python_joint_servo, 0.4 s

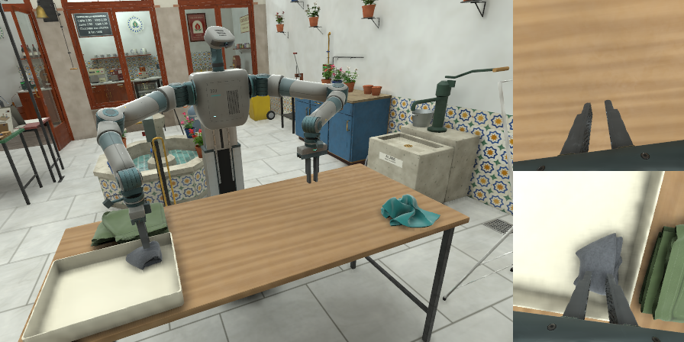R joints 85 50 -112 66 -82 65 -77, 677 -503 85, 0 0 -100, -100 -2 0, 26. L joints 82 43 -98 101 81 -79 59, 607 246 143, 0 1 -100, 0 -100 -1, 24. Torso joints 788. Base. Camera 1702 -407 728, -87 31 -39, 36 93 -7
right.servo_j([1.484, 0.872, -1.960, 1.143, -1.423, 1.127, -1.339])
right.gripper.move(0.026)
left.servo_j([1.439, 0.754, -1.703, 1.756, 1.422, -1.371, 1.029])
left.gripper.move(0.024)
torso.move(0.788)
base.move(0.000, 0.000, 0.000)

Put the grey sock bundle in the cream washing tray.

right.servo_j([1.445, 0.856, -1.956, 1.113, -1.423, 1.097, -1.351])
